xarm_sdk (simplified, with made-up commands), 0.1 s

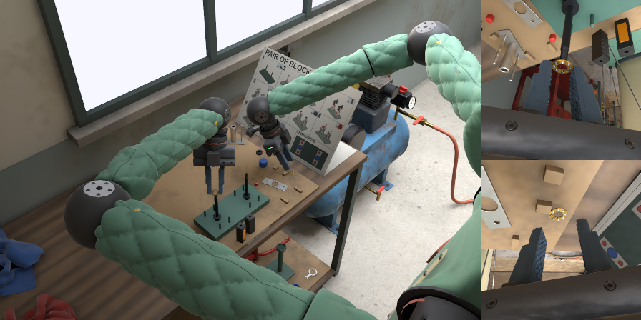R 722 -364 56, -41 -20 -89, 43 -90 0, 34. L 736 -49 159, -30 34 -89, -75 -66 0, 20. Camera 86 550 1050, 51 -55 -66, -74 -67 -1
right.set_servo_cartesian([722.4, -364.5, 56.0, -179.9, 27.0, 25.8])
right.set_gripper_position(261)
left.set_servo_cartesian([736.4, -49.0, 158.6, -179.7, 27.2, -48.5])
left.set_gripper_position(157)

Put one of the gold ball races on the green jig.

right.set_servo_cartesian([722.3, -364.3, 56.0, -179.9, 27.0, 25.8])
left.set_servo_cartesian([737.0, -49.8, 151.5, -180.2, 27.2, -48.7])
left.set_gripper_position(3)
